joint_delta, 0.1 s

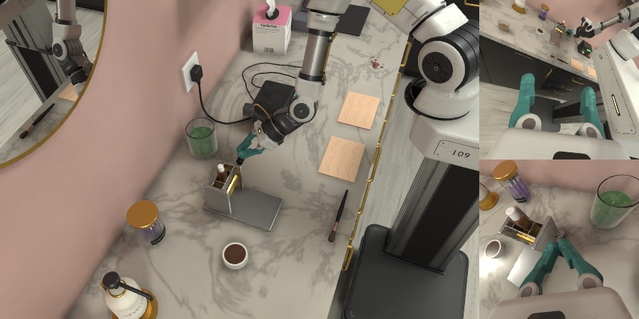R joints 121 66 32 126 -20 -40 141, 175 -569 115, 43 -65 -63, -83 -56 1, 0. L joints 21 30 5 118 -128 -81 -133, 367 109 315, -19 -89 -41, -96 7 28, 72. Torso joints 878. Camera 776 -272 938, -55 -28 -79, -39 92 -6

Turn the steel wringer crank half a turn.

R492510496490507500498500 L499498501500501501502500
